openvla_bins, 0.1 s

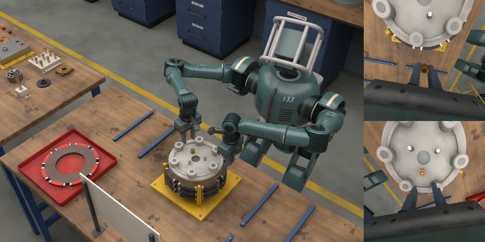R 28 74 1784, 3 74 68, -80 42 -42, 36. L 193 162 1677, 4 74 67, 67 -52 53, 18. Base. Camera 1490, -3 -74 -68

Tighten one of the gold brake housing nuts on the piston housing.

118 118 139 127 127 127 102 113 121 136 128 126 127 0 128 128 128
